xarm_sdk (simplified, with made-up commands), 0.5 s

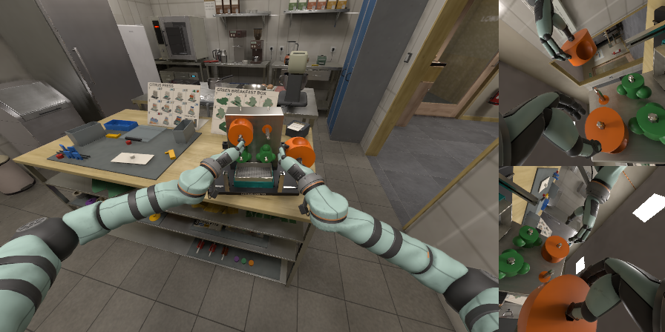R 582 -108 257, 98 -18 -7, 19 85 49, 33, tips 13 13 104, 18 58 105, 3 58 105. L 637 76 240, 98 3 -18, -11 86 -50, 49, tips 13 -9 104, 18 -70 106, 4 -70 105. Base. Camera 157 2 549, 78 3 -63, 3 -100 -1
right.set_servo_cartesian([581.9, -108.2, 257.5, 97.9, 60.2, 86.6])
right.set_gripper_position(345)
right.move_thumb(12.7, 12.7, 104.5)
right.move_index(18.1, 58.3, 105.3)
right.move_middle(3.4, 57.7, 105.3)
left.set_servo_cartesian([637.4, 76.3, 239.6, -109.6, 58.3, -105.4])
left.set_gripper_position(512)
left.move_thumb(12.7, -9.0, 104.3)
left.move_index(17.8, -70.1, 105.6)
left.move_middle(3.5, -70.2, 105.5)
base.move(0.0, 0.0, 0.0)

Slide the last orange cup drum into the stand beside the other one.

right.set_servo_cartesian([627.8, -21.6, 254.5, 92.4, 60.3, 82.5])
right.set_gripper_position(186)
right.move_thumb(13.8, 45.9, 94.4)
right.move_index(16.5, 35.7, 97.0)
right.move_middle(4.3, 45.5, 99.7)
left.set_servo_cartesian([583.4, 117.3, 239.3, -138.2, 46.3, -125.4])
left.set_gripper_position(524)
left.move_thumb(13.0, -7.9, 104.2)
left.move_index(17.8, -70.5, 105.6)
left.move_middle(3.5, -70.5, 105.5)
base.move(0.0, -0.2, 0.0)
